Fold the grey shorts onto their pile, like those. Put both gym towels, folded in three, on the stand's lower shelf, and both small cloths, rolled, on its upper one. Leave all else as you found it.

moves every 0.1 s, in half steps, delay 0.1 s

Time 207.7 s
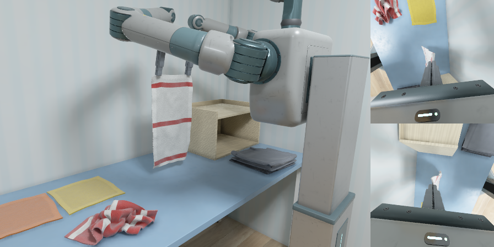C512 R501512608485598515569521431003e591464622 L466511572485598514431479570002e448465484

hold
hold
R485512516503500502500 L485512516502500501500
R465526534505500504500 L467526532505500504500
R453538547506500505500 L453540547505500507500
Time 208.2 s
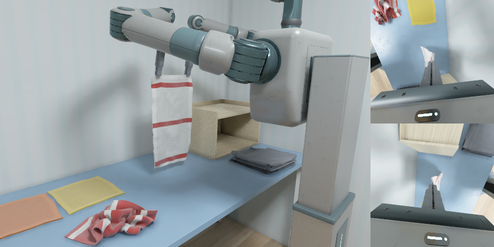C512 R500512609485598515569522431003e591464622 L464512573485598515431479569002e448465484

R451544548507500508500 L451546548507500508500
R474550526 L474550526
R505552497 L504552495e489528494
R533546468502500501500 L532546467502500501500e485522480
R548542449498500499500 L550540450498502499500
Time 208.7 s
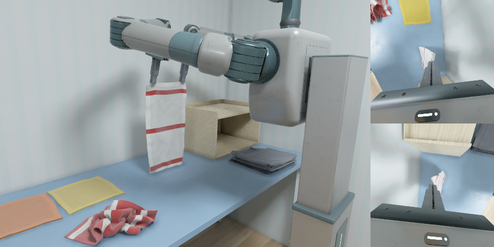C512 R494523615482597518568526432003e588470622 L458523579481597517432475569002e448471487

R556538442497500498500e521516512 L556538442497502495500
R556536442495500496500e524514512 L557538441
R556536442495500493500e522512510 L557536441495500493500
R559534442495500493500 L557534441494500495500
R561532439493500492500 L559530439492500494500
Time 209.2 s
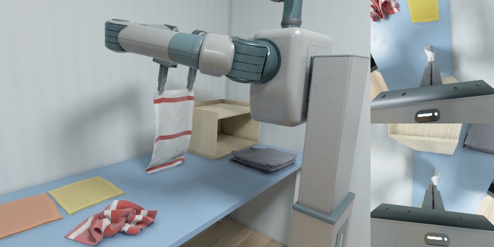C512 R505531604484597516569523431003e594473625 L470531568484597516432477569002e444475481

R563528437493500492500 L561528439492500494500
R563528437492500494500 L563528437493500492500
R560528438494500495500 L563530437495500493500
R559534439494500495500 L559534439495500493500e495514491
R557538441495500493500 L557538441494500495500
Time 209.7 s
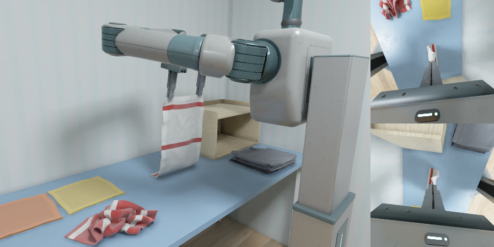C512 R518537591488598512570517430003e598476627 L482537555488599512431483570002e442478478

R554546446495500493500 L554546446492500494500
R551552449495500493500 L551552449
R547558453494498495500e502532504 L546558452494500495500
R545562457494498495500e502534504 L543562455495502493500
R542564457494500495500e503534505 L542564457
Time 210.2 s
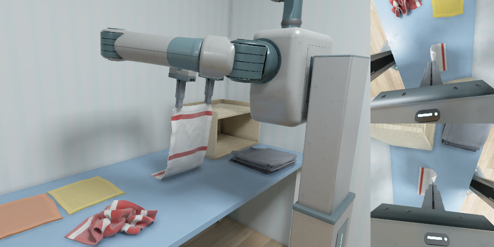C512 R527547582491599509570513430003e599481628 L491546546491599508430488570002e441482477

R542566457495500496500e496542502 L542566457497500495500
R542566457497500495500e493544502 L543566455495500496500
R542564457495500496500e497546500 L542564457495500496500
R543566455494500495500 L542566457494500495500
R542566457494500495500 L541564458
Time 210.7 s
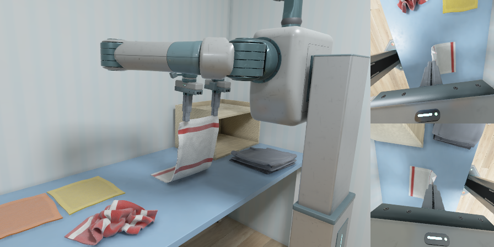C512 R536562573494600506571508430003e599489629 L501562536494600505430492571002e441491478

R542564457 L541562458495500493500
R542564457497500495500 L542566457
R542566457497500495500 L542566457495502493500
R542566457495500496500 L542566457495502496500
R541566458495500496500 L542566457495500496500
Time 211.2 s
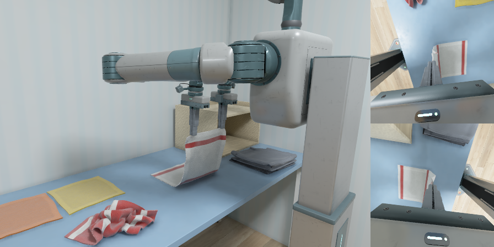C512 R545576564498600503571504429003e598499629 L509576528498600502430497571002e441502479

R540562460495500496500 L542562460495500496500
R528542471 L531544471
R517522482
R506506492498500499500
hold
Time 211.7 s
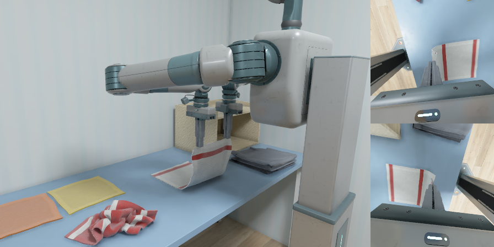C512 R551586558499600501571501429003e597509628 L515586522499600499430500571002e443512480

hold
hold
hold
hold
hold
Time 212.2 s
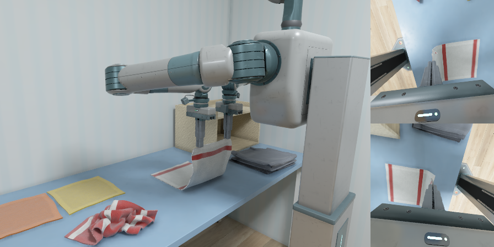C512 R551586558500600500571500429003e597509628 L515586522500600499430500571002e443512480

hold
hold
hold
hold
hold
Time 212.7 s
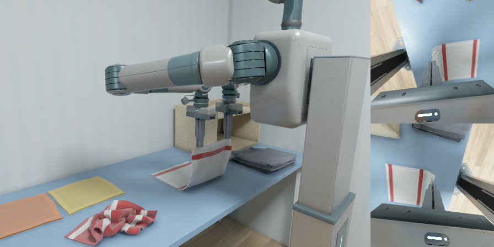C512 R551586558500600500571500429003e597509628 L515586522500600499430500571002e443512480

hold
R509522492497500498500 L507522491498500499500
R516544487497500495500 L514544486495500496500
R518562484495500493500 L518564481495500493500
R517568482494500495500 L517568482495500493500
R513570487492500494500 L511570486495500493500
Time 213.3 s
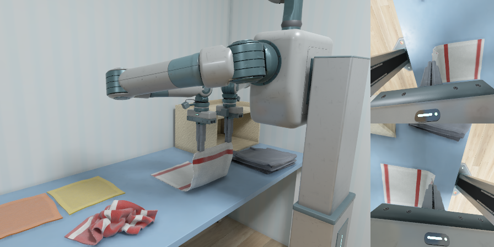C512 R552592557502600499571498429003e597514627 L517591521501600497430503571002e443517480

R508570493491500493500 L505570494493500492500
R498570503490500490500 L497570500490500490500
R491568508489500488500 L491570508489500488500
R486568514489500488500 L484568513487500487500
R483566518489500488500 L482564516487500487500
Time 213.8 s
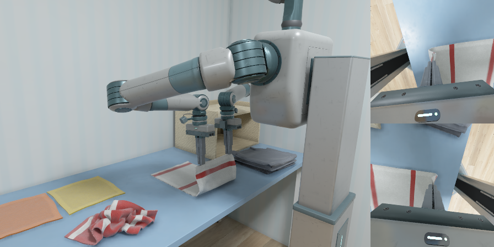C512 R553606556508599492570488430003e600524626 L517606520508599491430511571002e445527476

R481562521487500487500 L479560519487500487500
R476556524487500487500 L476558524487500487500
R473552527486500486500 L473554527486500486500
R469548529484500485500 L471550530487500484500
R467546532484500485500e473518486 L467544532485500483500
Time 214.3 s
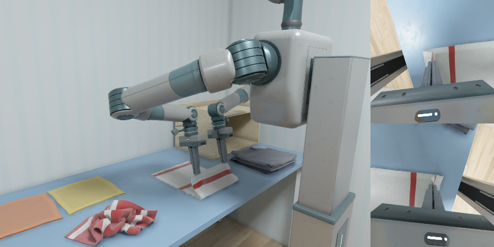C512 R549619561518597483569475432003e599530624 L513619524517597481432525569002e447533475

R465544534484500485500e465518483 L465544534485500483500
R464542535484500485500 L464542535484500485500
R463540537482500483500 L463540537484500485500
R462536538482500483500 L462536538482500483500
R463534540484500482500 L462534538482500483500
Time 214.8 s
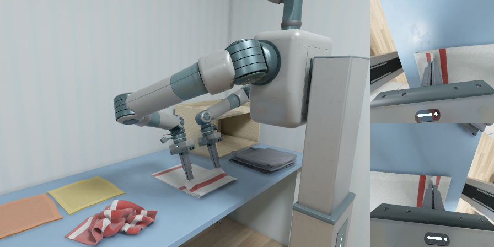C512 R541629568529591471565459436002e593534620 L505629532528591470436541565002e450538480

R462532538484500482500 L460530540481500482500
R463526537482500483500 L463526537482500483500e547522563
R474518526487500487500 L474518526487500487500
hold
hold
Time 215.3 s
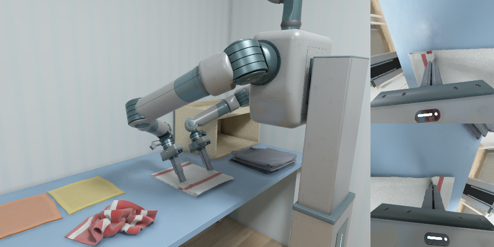C512 R533636576540582460559443442003e582541613 L497635540540582459442557559002e458543491

hold
hold
hold
R499500502502500501510 L499500502502500501510
R498500503503500502518 L498500503503500502519
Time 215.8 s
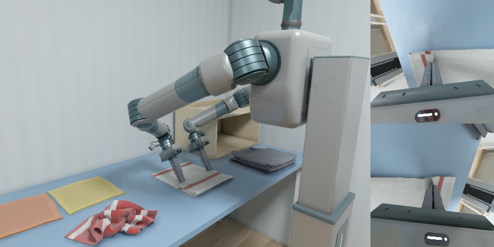C512 R533636576541582459558443442003e581541612 L497636540540582458443558558002e459543492

R493498505506500505500 L493498505506500505500
R491498508507500508519 L491498508507500508500
R487496513513500513500 L488496511513500513500
R485494516516500518509 L485496516516500518500
R481494518521500522500 L481494518522500520500
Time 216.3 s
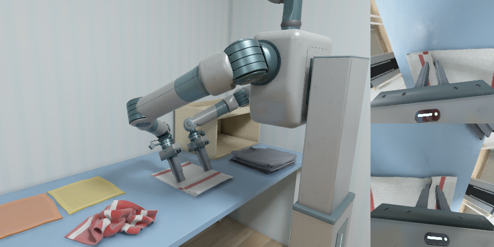C512 R531636578537585463560447440022e581540613 L495636542537585462441553561021e458542491

R479492519523500523504e515472520 L478492521523500523506
R476486524523500523500 L476486524524500522500
R472478529521500522505 L472478529522500520505
R469472532519500521500 L468472531521500519500
R465466534518500517506 L464464535519500518506e484464500
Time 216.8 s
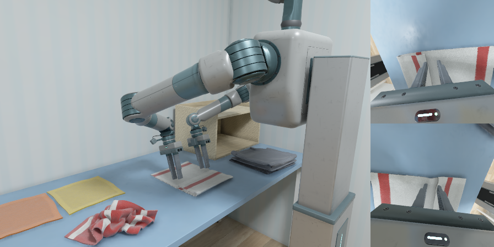C512 R526634583523594477567467433032e585534617 L490634546523594476434533567032e453537487

R464462538516500515500 L464462535515498517500
R463462537514500514500 L463462537516500515500
R462466541513500513500 L460468537513500513500
R462474541511500512500 L454474538511500512500
R461484546510500510500 L452484538508500509500
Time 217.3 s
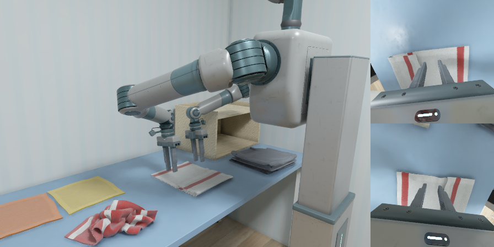C512 R519627591512598488570483431038e586528620 L483627554512599487431517570038e450530487

R461492548507500508503e481490495 L452492538507500508503
R463498550506500505500 L452496538506500505500
R463500550506500505500 L452498538506500505500
R464500548 L450500537
R464498545505500504500 L453500534505500504500
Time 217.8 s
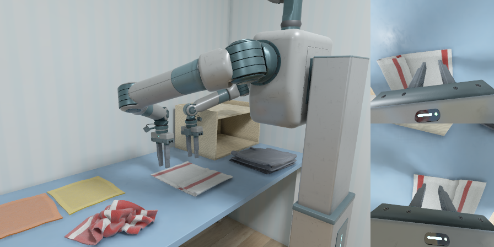C512 R510626601507599493571490430041e583526619 L472625563507599492430510571041e451528489

R475498531505500504500 L467500522505500504500
L483498512
R498498506
hold
hold
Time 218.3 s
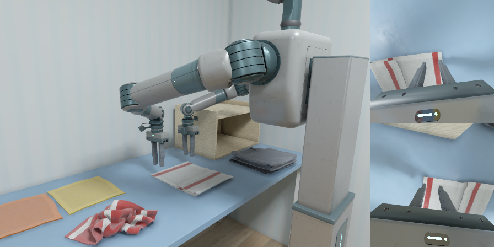C512 R505626607505600495571493430041e581526618 L466626567505600494430508571041e452528491

hold
R496512502 L498512503e509502515
R492524504 L497524507e515510520
R488534506 L494534511
R488536506 L493536512
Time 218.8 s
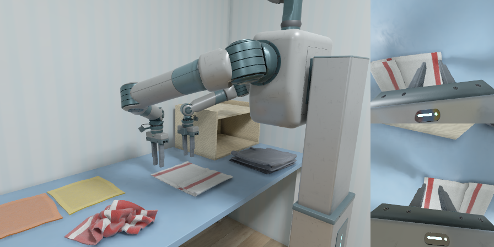C512 R505628608505600495571493430041e580527617 L465627568505600495430507571041e453529492

R488536506 L494536511
R491536505 L494538508
R495536503 L494538508
R498534503 L495536506
R498524503 L498526503
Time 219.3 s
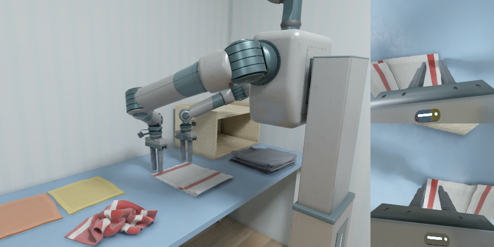C512 R502636609505600495571493430041e577532614 L464635570505600494430508571041e457533496

hold
hold
hold
hold
hold
R501500498 L501502498
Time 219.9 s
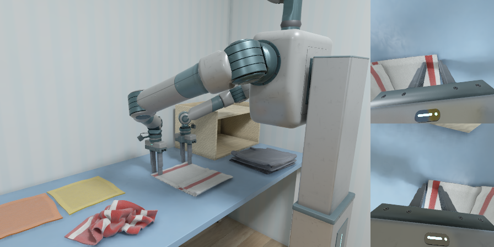C512 R502639610505600495571493430041e576534612 L463639571505600495430507571041e458536497

R501502498 L502504497
R502504497 L502506497
R502504497
R501504498 L502504497
R501506498 L502504497500500500497
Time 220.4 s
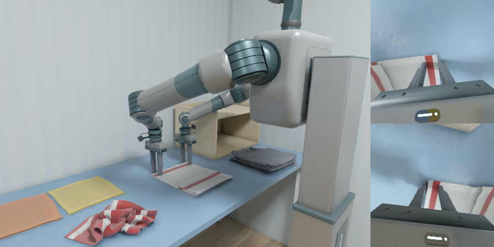C512 R502640610505600495571493430041e576535612 L463639571505600495430507571041e459536497

hold
hold
hold
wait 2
R504502498500500500493 L502504497498500499496
R505502497 L504504495
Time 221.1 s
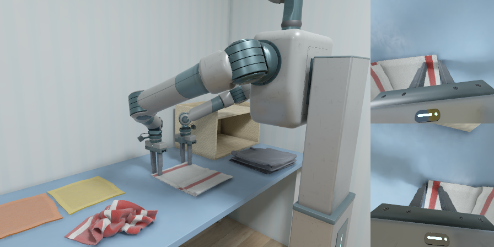C512 R502640610505600495571493430039e575535612 L463640571504600495430507571038e459536497

R507502495500500500494 L505504494498500499494
L507502491
R508502493500500500494 L507502491500500500494
R508502493 L507504491
R508502493500500500495 L507504491498500499494
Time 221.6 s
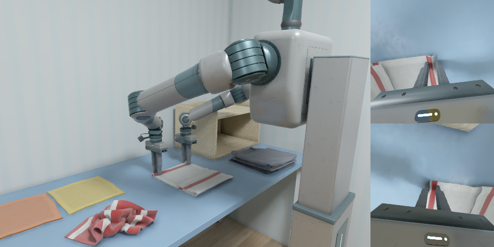C512 R502640609505600495571493430022e576535612 L464640570505600495430507571023e458536496

R509502492 L509502492
R509504492500500500494 L509504492498500499495
L507504491
R508504493500500500495 L507504491500500500496
R509502492 L507502491
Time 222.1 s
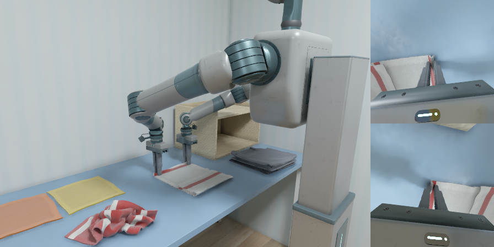C512 R503640608505600495571493430009e577535613 L465640570505600495430507571006e458536496

R510504490 L507504491500500500495
L506504492
R508504493 L506504492
hold
R507504495
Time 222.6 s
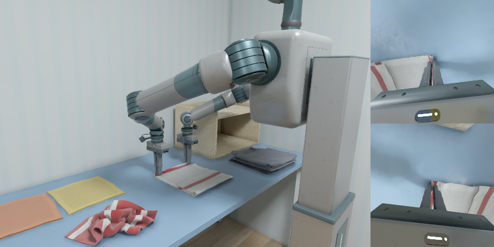C512 R504639608505600495571494430008e578535613 L466640569505600495430507571004e457536495

hold
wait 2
R516484487503500502500 L511482486502498504500
R526464477506500505500 L522462476507498508500
R533446468510500510500 L531444471510498510500
R536438465510500510495 L535436466513500510500
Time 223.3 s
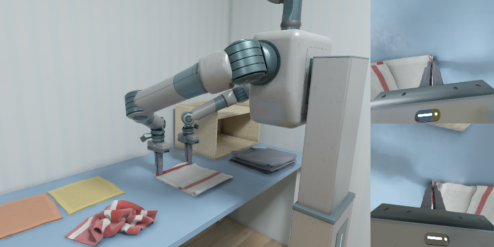C512 R506638606504600497571495430005e581533615 L467638567503600496430505571004e455535492

R538438462510500510500 L537436463511500509500
R540442460508500509500 L540440460508500509500
R541446458508500509500 L540444460508500509500
R541448458508500509500e532472521 L541448458508500509500
R542450457508500509500 L542450457508500509500e480472474
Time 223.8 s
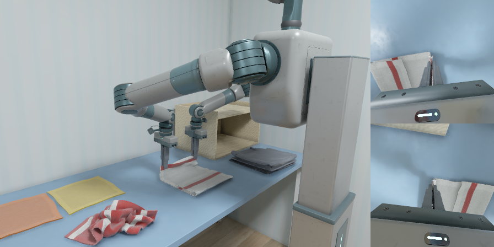C512 R513626599496600504571506430003e591527622 L474625560496600504429494571004e448528483

R545452454509500507500 L545452454508500509500
R549458452511500509500 L547458453511500509500
R550468450510500510500 L550468450511500509500
R552480447511500512500 L551480449511500512500
R552492447511500512500 L552492447511500512500
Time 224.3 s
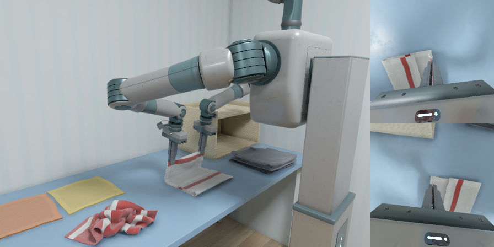C512 R522616589489599511570515430003e597522626 L484616551489599511430485570004e444524477

R554502446511500512500 L554504446511500512500
R552510447511500512500 L554510446511500512500
R552518447511500512500 L552518447513500513500
R550522447513500513500 L551522449513500513500
R548530449513500513500e504552483 L550530450513500513500e520552498
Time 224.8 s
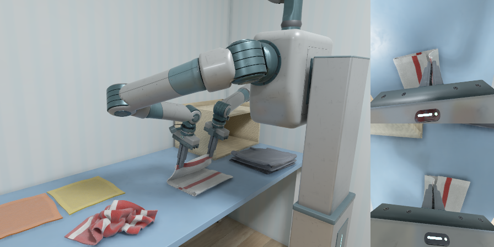C512 R533617579481596519568526432003e602528625 L494617540481596518432474568004e445530474

R547534451513500513500 L549534452513500513500e523556500
R545538454513500513500 L546538455513500513500
R545540454513500513500 L545538454513500513500
R545538454513500513500 L545540454513500513500
R546538452511500512500 L547538453511500512500
